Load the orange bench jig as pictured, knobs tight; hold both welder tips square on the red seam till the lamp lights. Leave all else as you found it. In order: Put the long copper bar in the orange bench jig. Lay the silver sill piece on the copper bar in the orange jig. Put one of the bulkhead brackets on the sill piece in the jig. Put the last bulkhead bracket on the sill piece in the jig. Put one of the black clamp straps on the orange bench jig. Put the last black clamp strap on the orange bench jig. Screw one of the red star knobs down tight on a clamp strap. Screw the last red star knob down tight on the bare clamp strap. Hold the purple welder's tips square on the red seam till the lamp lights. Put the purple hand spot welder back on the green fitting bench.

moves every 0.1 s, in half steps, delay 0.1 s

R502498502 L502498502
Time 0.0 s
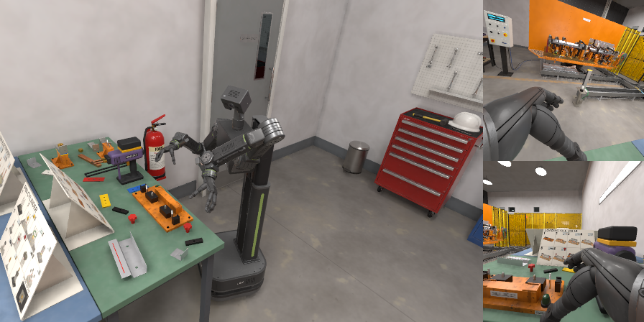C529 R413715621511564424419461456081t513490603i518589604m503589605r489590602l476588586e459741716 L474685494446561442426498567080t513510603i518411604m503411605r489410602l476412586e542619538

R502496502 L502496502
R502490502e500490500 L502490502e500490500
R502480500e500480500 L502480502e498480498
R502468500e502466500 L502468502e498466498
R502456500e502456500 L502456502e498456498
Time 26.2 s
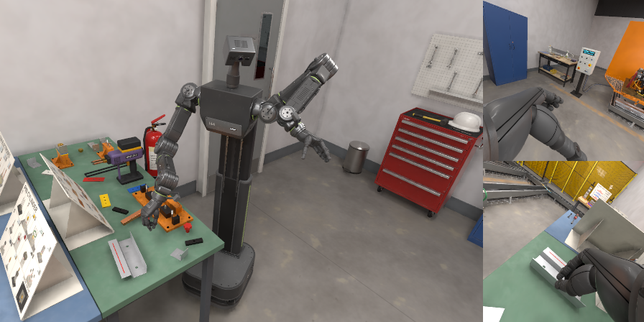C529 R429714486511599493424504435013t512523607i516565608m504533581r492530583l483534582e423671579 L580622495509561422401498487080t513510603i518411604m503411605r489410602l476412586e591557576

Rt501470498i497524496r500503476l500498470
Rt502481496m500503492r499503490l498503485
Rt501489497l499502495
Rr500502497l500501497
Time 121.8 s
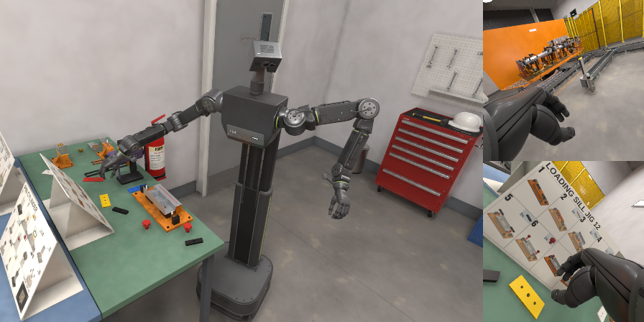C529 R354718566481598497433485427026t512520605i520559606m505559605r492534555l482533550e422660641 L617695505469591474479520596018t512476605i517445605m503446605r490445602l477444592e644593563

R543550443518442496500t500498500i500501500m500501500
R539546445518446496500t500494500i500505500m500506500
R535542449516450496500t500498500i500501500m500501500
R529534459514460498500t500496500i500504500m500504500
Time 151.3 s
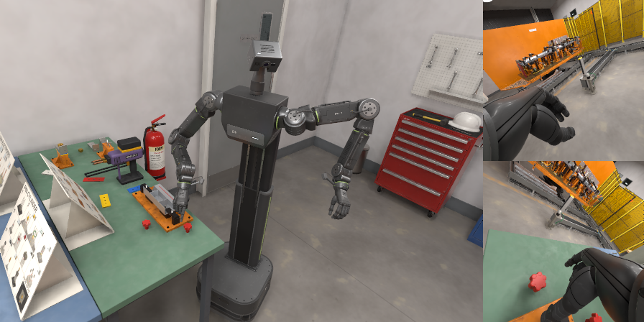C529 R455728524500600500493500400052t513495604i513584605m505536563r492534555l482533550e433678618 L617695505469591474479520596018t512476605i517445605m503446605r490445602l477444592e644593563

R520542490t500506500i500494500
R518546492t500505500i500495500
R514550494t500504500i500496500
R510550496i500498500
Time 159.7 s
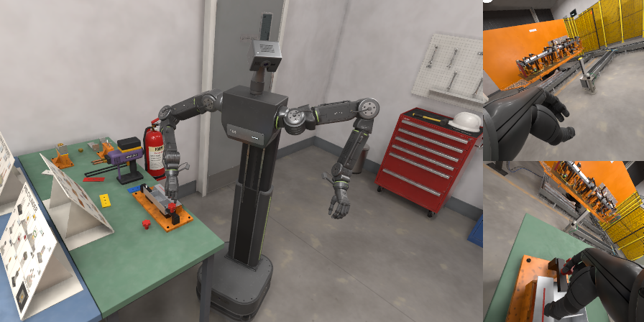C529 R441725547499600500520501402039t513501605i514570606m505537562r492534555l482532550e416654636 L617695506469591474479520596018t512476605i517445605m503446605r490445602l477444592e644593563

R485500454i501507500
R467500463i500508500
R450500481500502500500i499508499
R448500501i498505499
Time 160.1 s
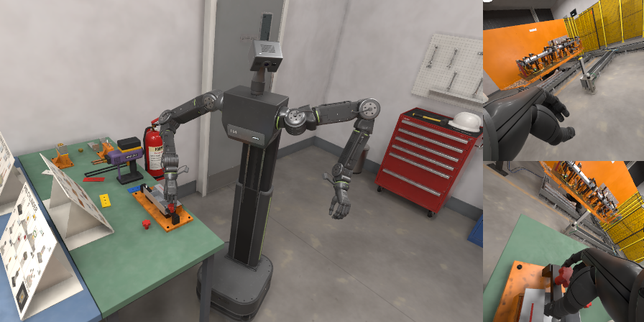C529 R437725541500600501521501402044t513501605i517579606m505537562r492534555l482532550e415657632 L617695505469591474479520596018t512476605i517445605m503446605r490445602l477444592e644593563

R453500523i497501500
R469500539i496498500
R491500550i497495501
R513500548i497492501
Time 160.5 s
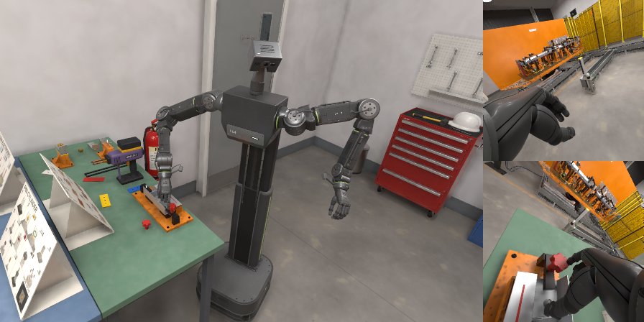C529 R431725546499600501520501402047t513501605i512585604m505537562r492534555l482532550e413651635 L617695505469591474479520596018t512476605i517445605m503446605r490445602l477444592e644593563

R535500537i499490502
R548500521i502489502
R552500499
R546500479i503497500
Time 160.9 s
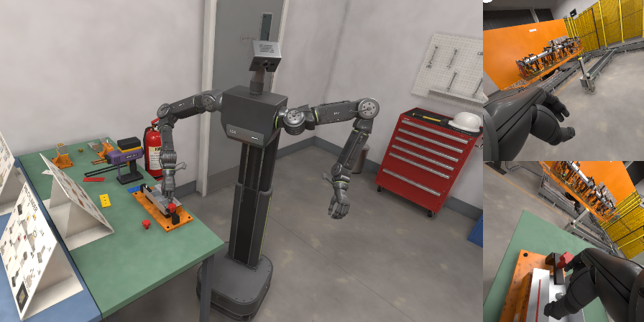C529 R437725550499600500519501402041t513501605i510573606m505537562r492534555l482532550e414651638 L617695505469591474479520596018t512476605i517445605m503446605r490445602l477444592e644593563

R529500461
R509500452i502504500
R485500454i501507500
R467500463i499512500
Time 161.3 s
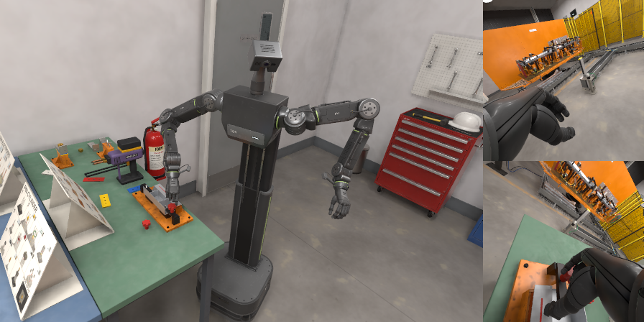C529 R441725544500600501520501402037t513501605i516566606m505537562r492534555l482532550e416657634 L617695506469591474479520596018t512476605i517445605m503446605r490445602l477444592e644593563

R448500479i497515499
R442502499i495510498
R449502523
R469500539i497499500
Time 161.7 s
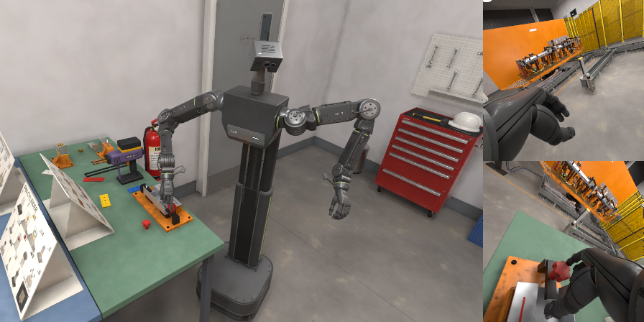C529 R433726542500600501520501402047t513501605i513585604m505537562r492534555l482532550e414654632 L617695505469591474479520596018t512476605i517445605m503446605r490445602l477444592e644593563

R493500550i498495501
R517498548i499492501
R535500537i501491502
R548500519i503491502
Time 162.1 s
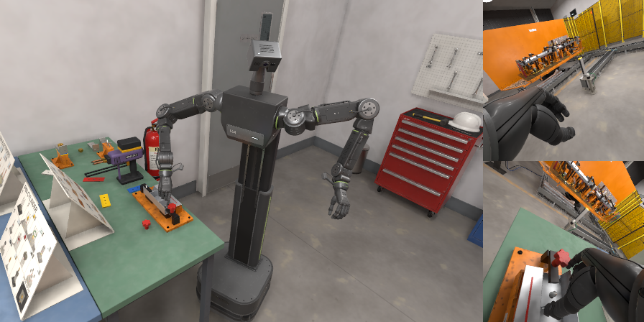C529 R434726550499600500519501402044t513501605i510578605m505537562r492534555l482532550e413649637 L617695505469591474479520596018t512476605i517445605m503446605r490445602l477444592e644593563

R550500497i503495501
R545500477
R529500459i503501500
R509500452i502504500
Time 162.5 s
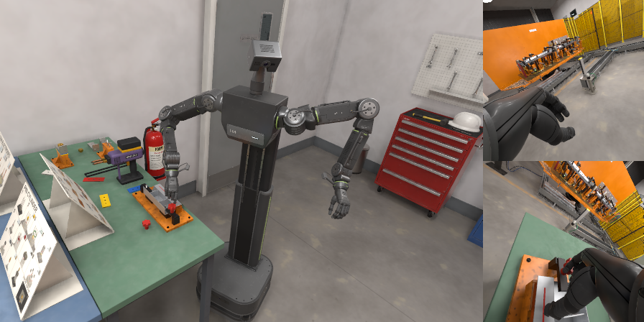C529 R440726548499600501520501402039t513501605i513569606m505537562r492534555l482532550e416655636 L617695506469591474479520596018t512476605i517445605m503446605r490445602l477444592e644593563

R485500454i501508500
R465500463i499511499
R448500479i497512499
R444502501i496507499
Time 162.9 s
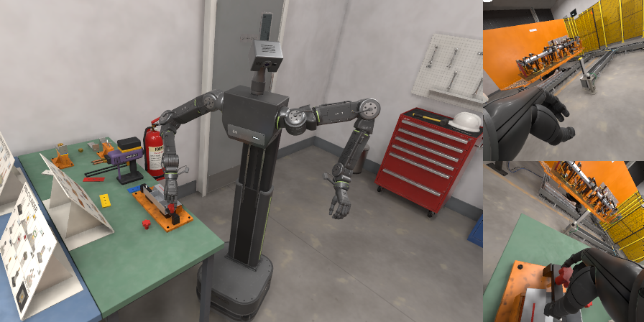C529 R437726541500600501521501402044t513501605i516580605m505537562r492534555l482532550e415657632 L618695505468591474479520596018t512476605i517445605m503446605r490445602l477444592e644593563

R453500523i496502499
R471500539i497499500
R495500548i497495500
R517500548i499493501
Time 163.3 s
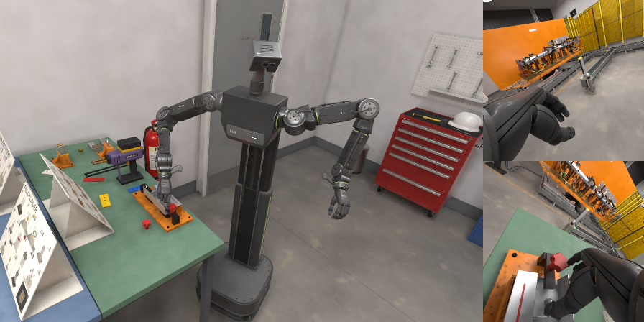C529 R431726546500600501520501402047t513501605i511585604m505537562r492534555l482532550e413651635 L617695505469591474479520596018t512476605i517445605m503446605r490445602l477444592e644593563

R535500537i500491501
R548500519i503491502
R552500497i503494501
R545500475
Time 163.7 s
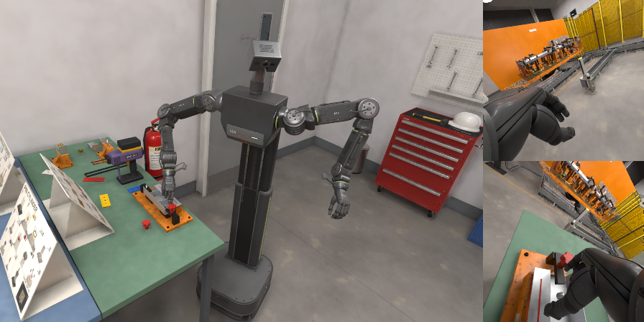C529 R438726550499600501519501402041t513501605i511572605m505537562r492534555l482532550e415652638 L617695506469591474479520596018t512476605i517445605m503446605r490445602l477444592e644593563

R527498459i503501501
R507500452i502504500
R485500454i501508500
R465500463i499511499
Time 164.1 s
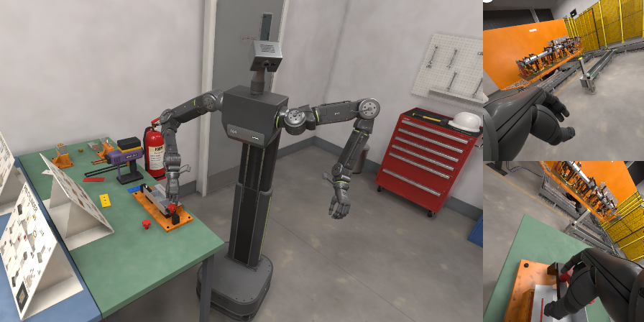C529 R441726544500600501520501402038t513501605i516568606m505537562r492534555l482532550e417658634 L617695506469591474479520596018t512476605i517445605m503446605r490445602l477444592e644593563

R448500479i497513499
R446500497i496507499
R462500505i496502499
Ri497499500
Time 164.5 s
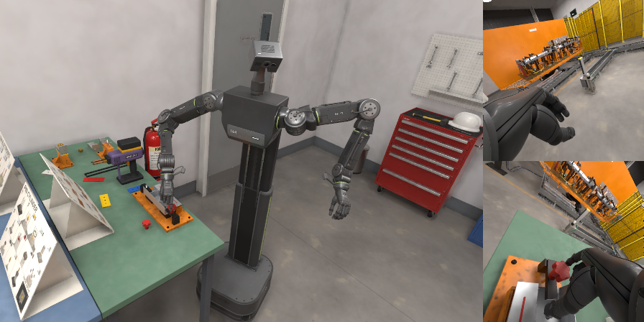C529 R433726541500600501520501402047t513501605i513584604m505537562r492534555l482532550e414655632 L617695505469591474479520596018t512476605i517445605m503446605r490445602l477444592e644593563

Ri498495500
Ri499495501
Ri499494501
R498500502i500494501
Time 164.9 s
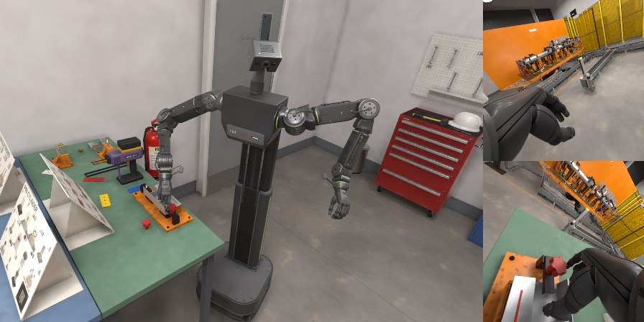C529 R433726542500600501520501402045t513501605i511582604m505537562r492534555l482532550e414655632 L617695505469591474479520596018t512476605i517445605m503446605r490445602l477444592e644593563

R496500508i501493501
R494498512
R494498516i502495501
R496496514
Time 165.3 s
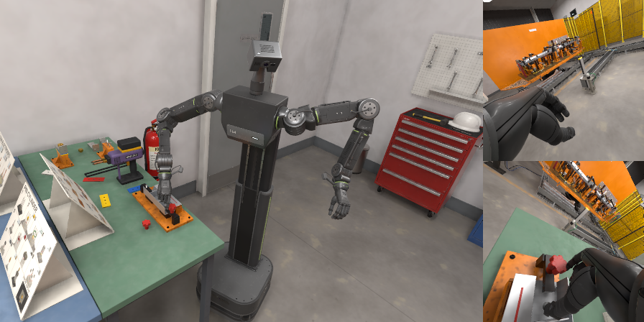C529 R432726543500600501520501402043t513501605i512576605m505537562r492534555l482532550e414654633 L617695505469591474479520596018t512476605i517445605m503446605r490445602l477444592e644593563

R498498514
R498498516
R500500518
R500498520i502494501
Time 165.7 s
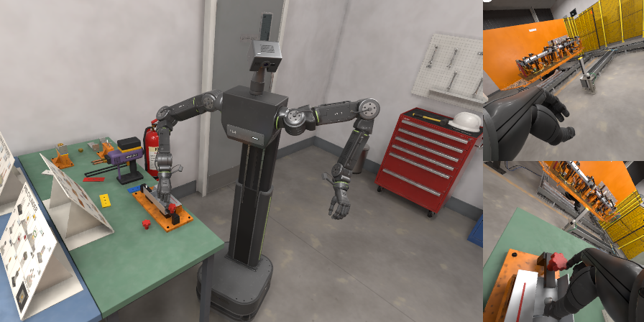C529 R431726545500600501520501402045t513501605i512580605m505537562r492534555l482532550e413652634 L617695505469591474479520596018t512476605i517445605m503446605r490445602l477444592e644593563

R502498518i502493501
R506498518i502491501
R508500518
R510500520i502489501
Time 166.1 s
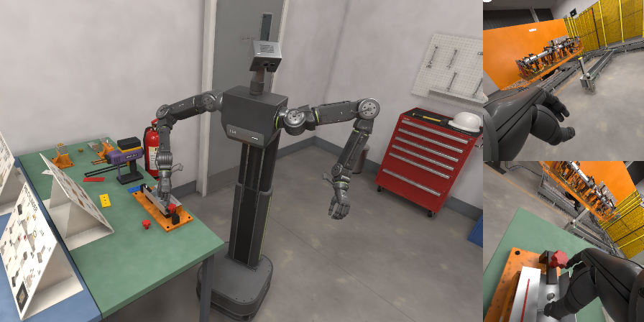C529 R431726547499600501519501402045t513501605i511582604m505537562r492534555l482532550e413650636 L617695505469591474479520596018t512476605i517445605m503446605r490445602l477444592e644593563

R500498500i503488502
Ri504487502
Ri504487502
Ri503489501
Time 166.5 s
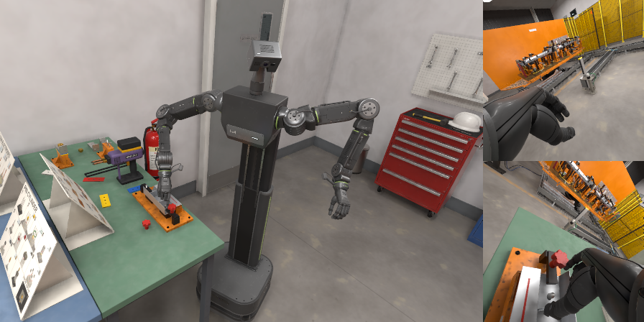C529 R431726546499600501519501402042t513501605i512575606m505537562r492534555l482532550e413651635 L617695505469591474479520596018t512476605i517445605m503446605r490445602l477444592e644593563

Ri503492500
hold
R498500496t500501500i502500500
R490502486i501503500
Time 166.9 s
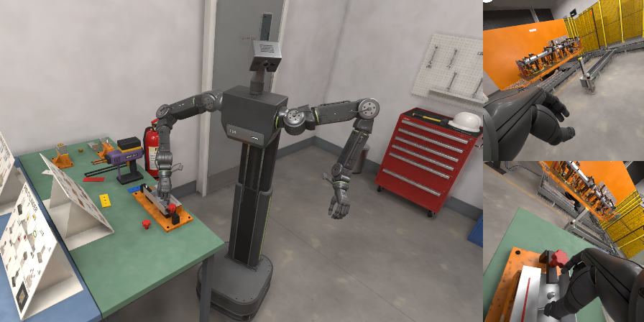C529 R431726547500600501520501402037t513502605i515566606m505537562r492534555l482532550e413651635 L617695505469591474479520596018t512476605i517445605m503446605r490445602l477444592e644593563

R497502470i500506500
R515502454i500508500
R535500453500496500500t500502500i498505500
R551500461500488500500i499507500
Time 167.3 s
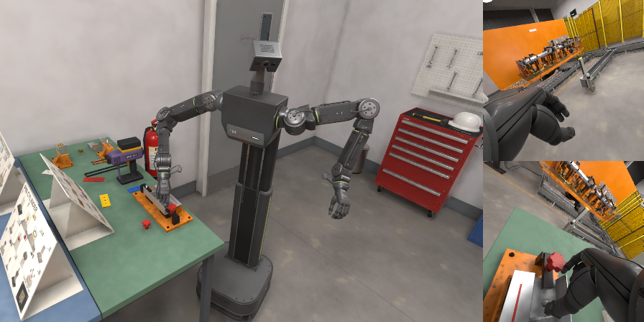C529 R433726540500600501521501402037t513503605i513569606m505537562r492534555l482532550e414655631 L617695505469591474479520596018t512476605i517445605m503446605r490445602l477444592e644593563

R551500473500476500500t500505500i499503500
R534498483498460500500i500502500
R514496490498452500500t500505500i500502500
R502498496498454498500t500504500
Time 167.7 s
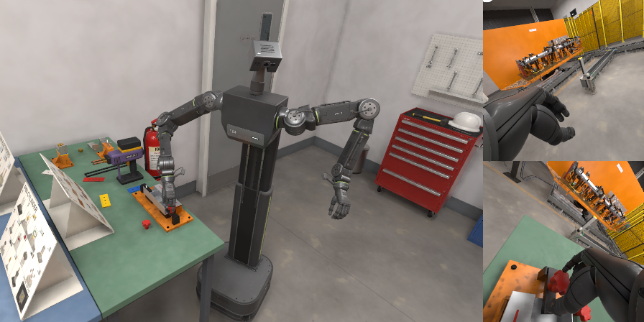C529 R439726536499600500542501409035t513508605i512573606m505537562r492534555l482532550e414657626 L617695505469591474479520596018t512476605i517445605m503446605r490445602l477444592e644593563

R498498500498466498500i500498500
Rt501512499i501485499m500500498r499500499l500501499
R498498502t500503500i500497500m500499500r499500500l500500501
R500500502500498500500t500503500i500498500m500500501l500500501
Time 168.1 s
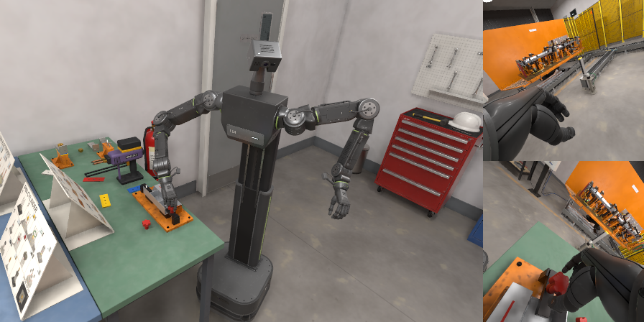C529 R438726536500600499552499415023t513515604i513565605m505537561r491534555l482533549e412656623 L617695505469591474479520596018t512476605i517445605m503446605r490445602l477444592e644593563

Rt499502500i499497500m500500501r500500501l500500501
Ri500495500
Rt500504500i500495500
Rt500504500i500494500
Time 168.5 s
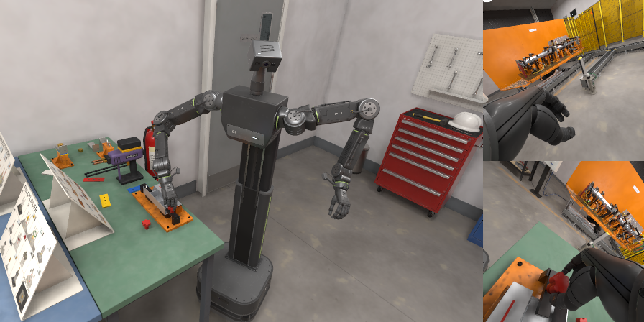C529 R438726536500600500553500415021t513517604i513563606m505537562r491534556l482533550e412656623 L617695505469591474479520596018t512476605i517445605m503446605r490445602l477444592e644593563

Rt500499500i500494500
Ri500493500
Rt500507499i501491498
Rt502520495i503480494m500500498r500500497l500500498
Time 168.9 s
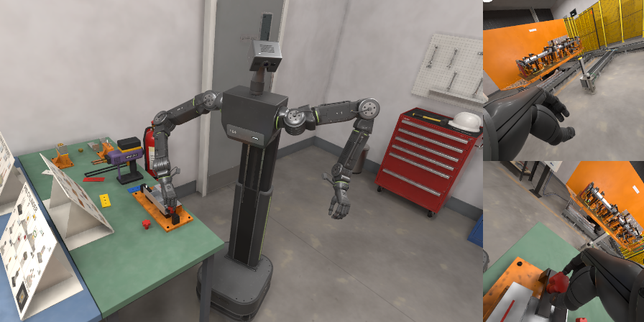C529 R438726536500600500553500415018t512517604i512559606m505537562r491534556l482533550e412656623 L617695505469591474479520596018t512476605i517445605m503446605r490445602l477444592e644593563

Rt502521495i503480493m500500497l501500498
Rt502515497i502485496
Rm500500497r500500498l501501498
Rt502517496i502482495m500500497r500500498
Rt502514497i502485496r500500498l500500498
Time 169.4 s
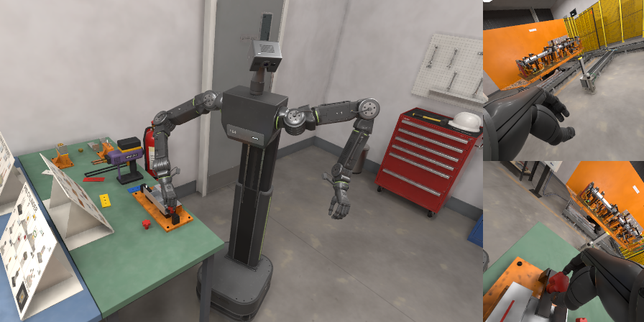C529 R438726536500600500553500415017t512518604i513558606m506537559r492534552l483533548e412656623 L617695505469591474479520596018t512476605i517445605m503446605r490445602l477444592e644593563

Rm500500497r500500498l500500498
Rt503517495i503482494r500500498
Rt502514497i502485496m500500498r500500498l500500498
Rm500500498r500501498
Rr500501498l500501498
Rt502514497m500501498
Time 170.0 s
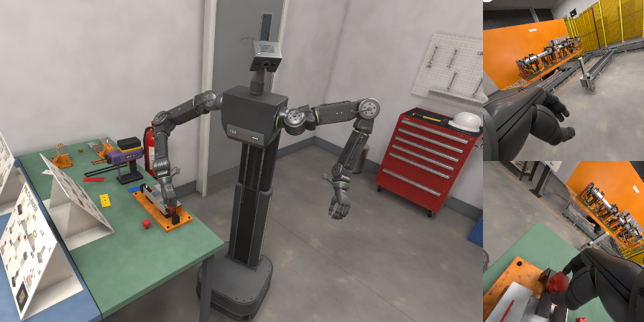C529 R438726536500600500553500415017t512518604i513558606m506537554r492535548l482534544e412656623 L617695505469591474479520596018t512476605i517445605m503446605r490445602l477444592e644593563

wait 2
R498498502500516500500r500501499l500501499
R498498502502532500500
R498498504502544500500
R498498502500548500500t503515496i502484495
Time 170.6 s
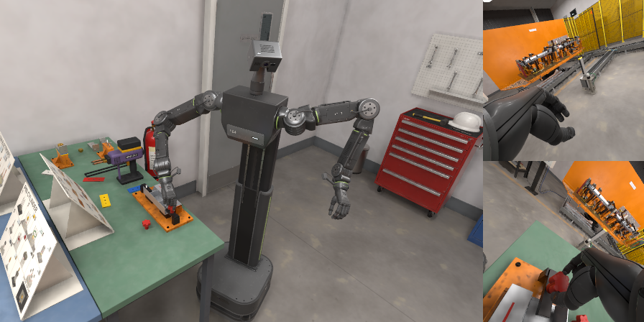C529 R438726536500600500543500410017t512519604i513558606m506538553r492536547l482535543e413657625 L617695505469591474479520596018t512476605i517445605m503446605r490445602l477444592e644593563

R498500502500548500500t503519495i502480493
R498500502500548500500t503521494i503477492
R500498504500546500500t504524492i504475490
R500498504500546502500t503527490i505472488
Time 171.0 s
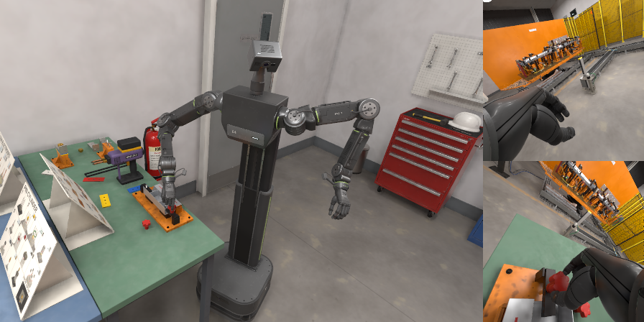C529 R438726536501600501513501401015t513520604i514558606m506538553r492536547l482535542e417661629 L617695505469591474479520596018t512476605i517445605m503446605r490445602l477444592e644593563

R502498504500546502500t504529489i504469486
R504498504500548500500
R500498504500548500500t506528489i502470487
R498498504500548500500
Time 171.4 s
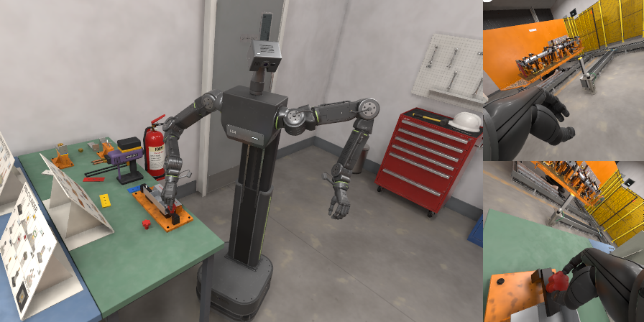C529 R438726536501600501488501401014t512521604i512558605m506538553r492536547l482535542e425668631 L617695505469591474479520596018t512476605i517445605m503446605r490445602l477444592e644593563

R498498504500548502500
R500498504500548502500
R500498504500548502500
R500498502500546500500
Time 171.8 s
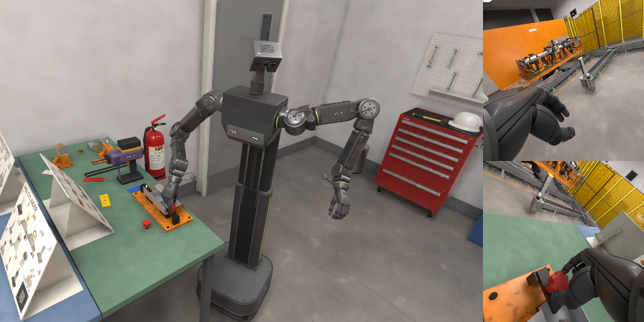C529 R438726536500600500458500409014t512521604i516558605m506538553r492536547l482535542e434675632 L617695505469591474479520596018t512476605i517445605m503446605r490445602l477444592e644593563

R500498502500546500500
R500498502500546500500t507528489
R500498502500548500500
R500498502500548500500t509528489
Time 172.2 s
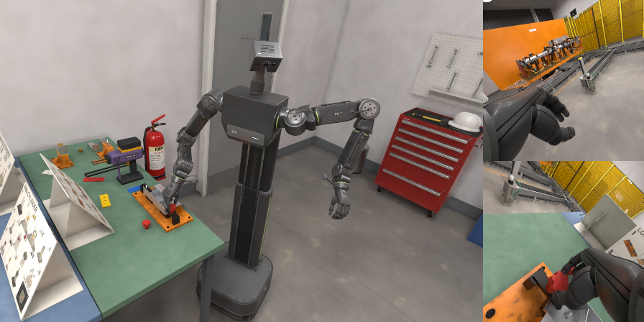C529 R438726536501600500438500422014t511521604i516558605m506538553r492536547l482535542e443681630 L617695505469591474479520596018t512476605i517445605m503446605r490445602l477444592e644593563

R500498502500548502500
R500498502500544502500e565530473
R500498502500532500500t511528488i502470486
hold
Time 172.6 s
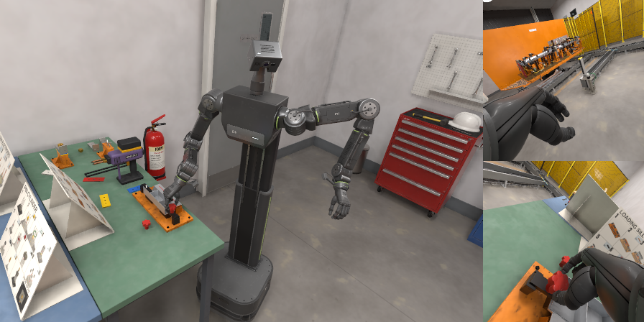C529 R438726536500600500419500441014t509521604i516557605m506538553r492536547l482535542e453686626 L617695505469591474479520596018t512476605i517445605m503446605r490445602l477444592e644593563

hold
Rt513529488i503471487
hold
Rt510522493i502478492
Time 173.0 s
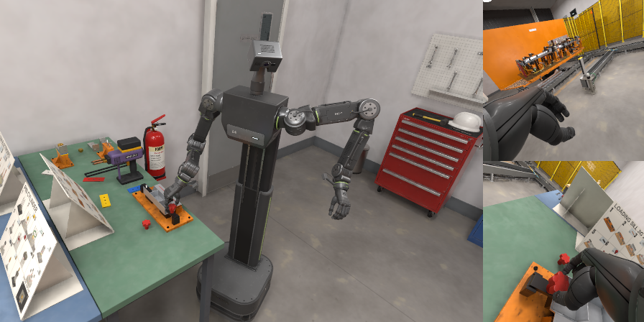C529 R438726536501600500417500445014t510521604i514557605m506538553r492536547l482535542e454687626 L617695505469591474479520596018t512476605i517445605m503446605r490445602l477444592e644593563

R500498504500494500500t503508498i500492498
R500498504502486500500t499499500i499500500
R500498504500480500500t499499500i499501500
R498498504500478500500t499498500i499501500
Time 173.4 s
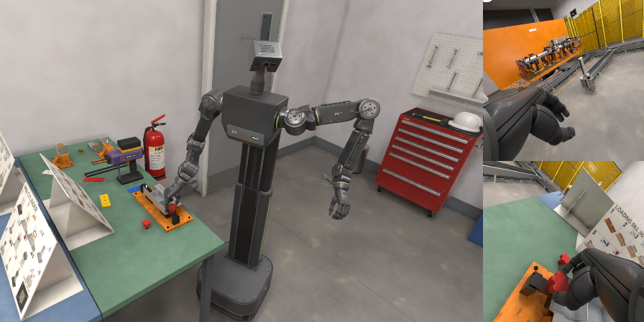C529 R438726536500600500419500441016t510520604i514560606m506538553r492536547l482535542e452686627 L617695505469591474479520596018t512476605i517445605m503446605r490445602l477444592e644593563

R498500504500484500500t499498500i500501500
Rt500493500i500504500m500500501r500499501l500499501
Rt501488500i500511500m500499505r500498503
Rt502487500i499516499m500498506r500499505l500498504
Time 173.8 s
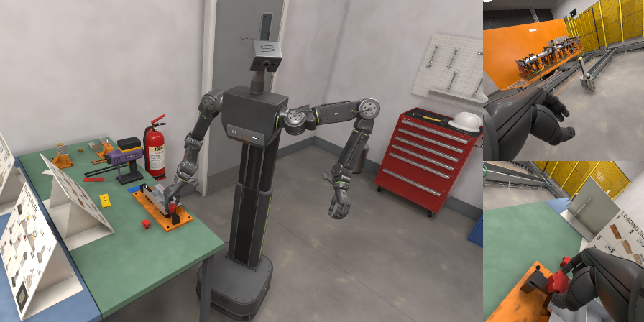C529 R438726537500600500425500434025t510513604i514565606m506537554r492535548l481535543e450685628 L617695505469591474479520596018t512476605i517445605m503446605r490445602l477444592e644593563

Rt502492500i499511499m500499506r500499504
Ri499503499m500500505l501499505
Rt501500500r500500502
Ri500498500r500500502l501500503
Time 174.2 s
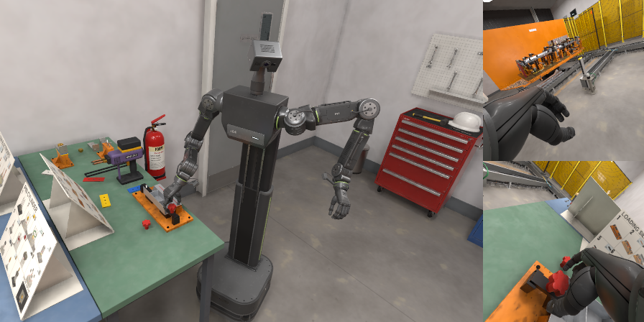C529 R438726537500600500425500434037t512505604i513574605m506536561r492534552l482533548e450685628 L617695505469591474479520596018t512476605i517445605m503446605r490445602l477444592e644593563

R498500500m500500501
Rr500500502
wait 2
R498500500500498500500t500502500i500498500r500500501
Rt501510500i501490500r499500500
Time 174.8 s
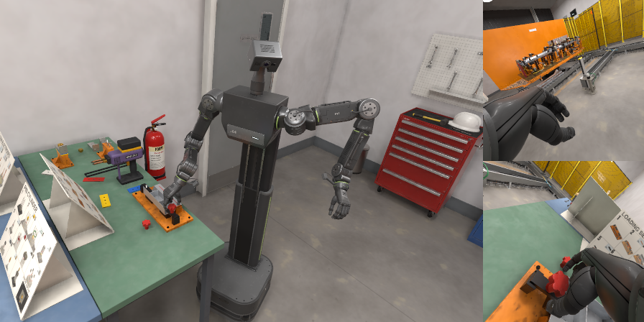C529 R438726536500600500425500434036t512506604i513573605m506536562r492534555l482533550e450685628 L617695505469591474479520596018t512476605i517445605m503446605r490445602l477444592e644593563

Rt500503500i500496500r500500501
Rt500506500i500493500
Rt501515498i501486498m500500498r500500498l500500498
Rt500503500i500495500m500500501r499500500l500500501
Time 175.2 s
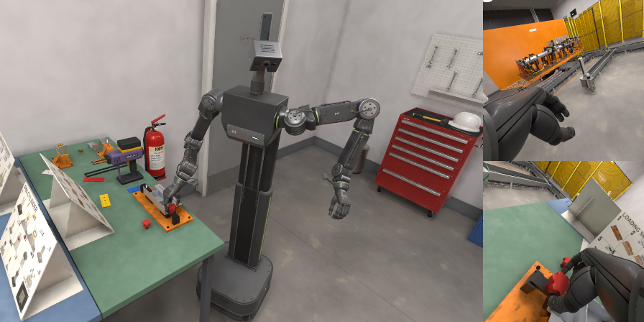C529 R438726536500600500425500434023t513514604i513563605m506536562r492534555l482533549e450685628 L617695505469591474479520596018t512476605i517445605m503446605r490445602l477444592e644593563

Rt500503500i500496500r499500500l500500501
Rt500503500i500496500m500500501r500500501l500500501
Rt501516496i501484496m500500498r500500498l500500498
Rt502523494i503478493
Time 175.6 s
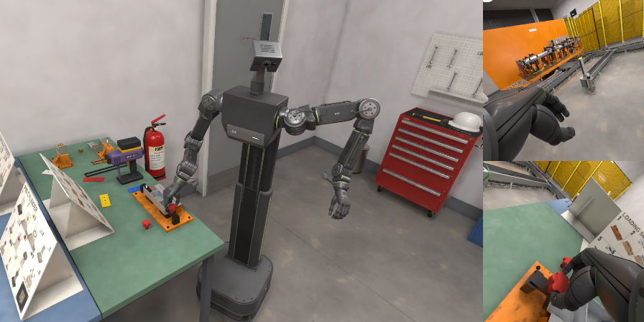C529 R438726536500600500425500434016t513519604i513559605m506536562r491534555l482533550e450685628 L617695505469591474479520596018t512476605i517445605m503446605r490445602l477444592e644593563

Rt501513497i501487497m500500497l501500498
Ri501487497m500500497r500500498l501501498
Ri501487497r500500498
Rm500500497r500500498l500500498
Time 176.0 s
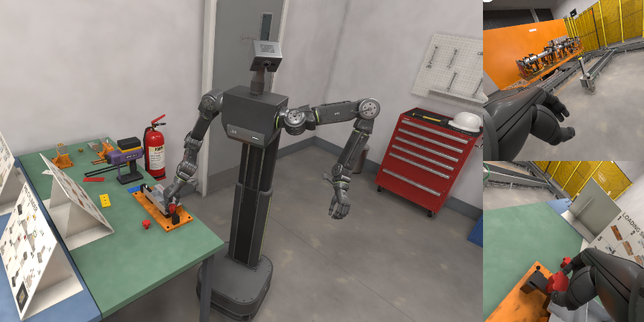C529 R438726536500600500425500434015t512520604i513559605m506536558r491534552l482534547e450685628 L617695505469591474479520596018t512476605i517445605m503446605r490445602l477444592e644593563

Rt502516496i503483495r500500498l500500498
Rt502513498i502487497m500500497r500500498
Rr500500498l500500498
Rm500500498r500501498
Rm500501498r500501498l500501498
hold
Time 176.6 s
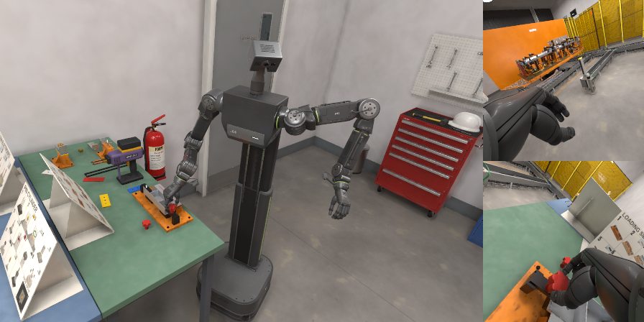C529 R438726536500600500425500434015t513520604i513559605m506537554r492534548l482534544e450685628 L617695505469591474479520596018t512476605i517445605m503446605r490445602l477444592e644593563

hold
hold
R500500500498498500500t501512497r500501499e460484497
Re418466490
Rt502514496i502485496e388448482
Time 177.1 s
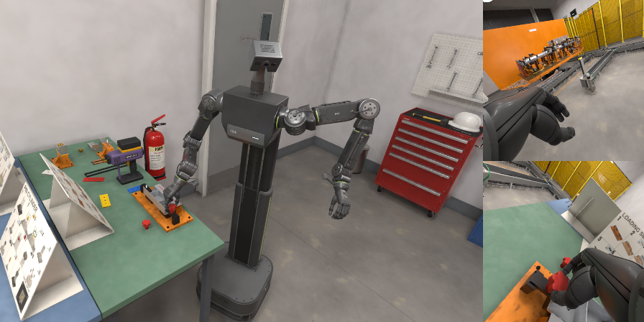C529 R438726536500600499426500433015t512520604i513559605m506537553r492535547l482535543e444683627 L617695505469591474479520596018t512476605i517445605m503446605r490445602l477444592e644593563

Rt502517495i502481494r500501499e387438470
Rt502520494i503478493e393434462
Rt503523492i504476491e403432456
Rt504526490i505473489e415432452
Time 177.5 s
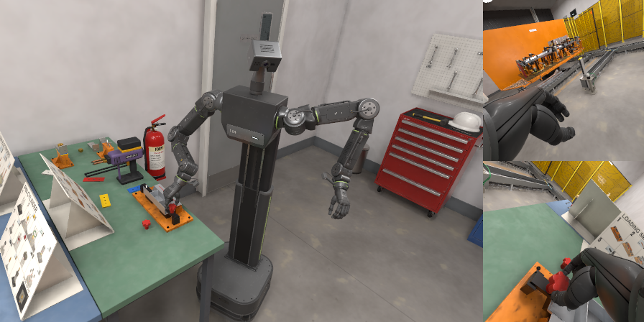C529 R438726536499600499426499433015t512520604i513558605m506537553r492536547l482535543e426672622 L617695505469591474479520596018t512476605i517445605m503446605r490445602l477444592e644593563

Rt504529488i505471487e427434448
Re437436447
Rt503526490i504474489e445436445
Rt504527490i505473489e453438443
